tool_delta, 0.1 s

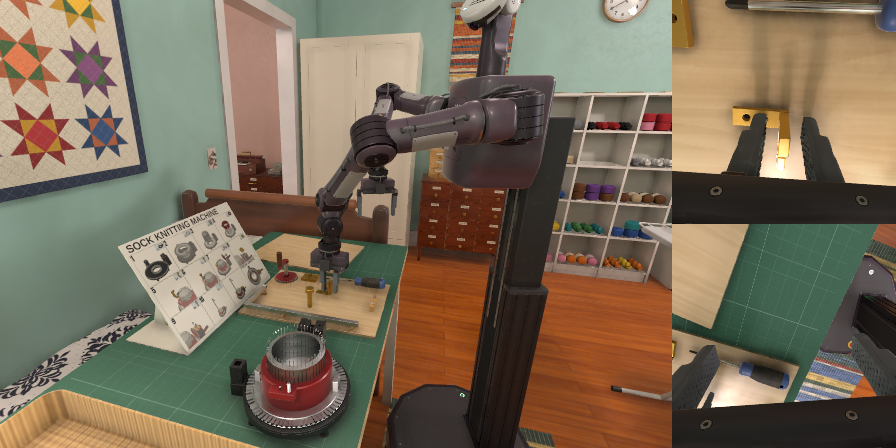R 145 343 1164, 0 100 -1, 99 0 13, 110. L -17 528 953, 0 100 -1, 94 0 -34, 28. Base. Camera 560, 0 32 95, 100 0 0

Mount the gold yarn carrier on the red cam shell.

R500500500 L500500500500500500472 B500500500
